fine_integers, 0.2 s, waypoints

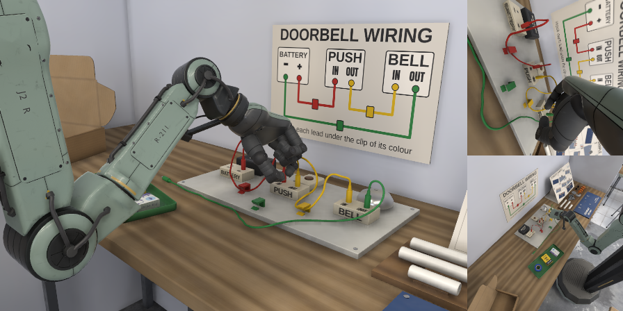R 533 -106 98, 9 -61 -79, 99 15 0, 8, tips 22 37 129, 24 76 131, 8 52 90, -14 49 80. Camera -110 -547 377, 71 65 -29, 67 -74 0
53293,-10638,9848,16845,19559,-5777,806,2217,3706,12853,2351,7595,13075,818,5248,8980,-1365,4864,7991

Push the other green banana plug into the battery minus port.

53031,-9900,9932,16981,19603,-5689,1064,2218,3505,12853,2350,7767,13073,734,5266,9002,-1367,4862,8001
